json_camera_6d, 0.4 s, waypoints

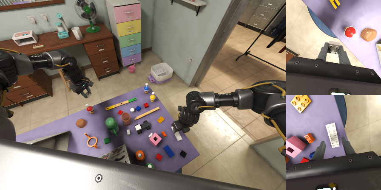R 225 223 701, 0 60 80, 95 -24 18, 50. L -389 -4 779, 0 61 79, -49 69 -53, 31. Base. Camera 750, 0 -60 -80
{"right": {"position": [0.225, 0.223, 0.701], "rotation": [-0.306, -0.759, 0.575, 0.952, -0.245, 0.183], "gripper": 0.050}, "left": {"position": [-0.389, -0.004, 0.779], "rotation": [0.872, 0.387, -0.301, -0.490, 0.691, -0.531], "gripper": 0.031}, "base": [0.000, 0.000, 0.000]}

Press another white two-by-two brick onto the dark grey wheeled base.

{"right": {"position": [0.225, 0.223, 0.702], "rotation": [-0.306, -0.759, 0.575, 0.952, -0.244, 0.184], "gripper": 0.050}, "left": {"position": [-0.292, -0.058, 0.872], "rotation": [0.968, 0.201, -0.153, -0.252, 0.769, -0.587], "gripper": 0.001}, "base": [0.000, 0.000, -0.001]}
